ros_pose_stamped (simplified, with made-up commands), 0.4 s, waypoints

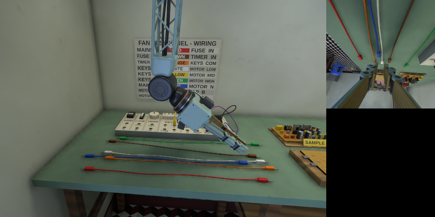R 137 -550 72, -80 7 -59, -11 -99 3, 20. Base. Camera 361 2 416, 8 -93 -36, -100 -8 1
pose: {position: {x: 0.1369, y: -0.5500, z: 0.0719}, orientation: {x: -0.891, y: 0.056, z: 0.451, w: 0.011}}
gripper: {position: 0.0199}
base: {forward: 0.0000, left: 0.0000, turn_left: 0.000}

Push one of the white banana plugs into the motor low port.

pose: {position: {x: 0.1353, y: -0.5495, z: 0.0453}, orientation: {x: -0.867, y: 0.006, z: 0.499, w: 0.003}}
base: {forward: -0.0002, left: 0.0001, turn_left: 0.000}
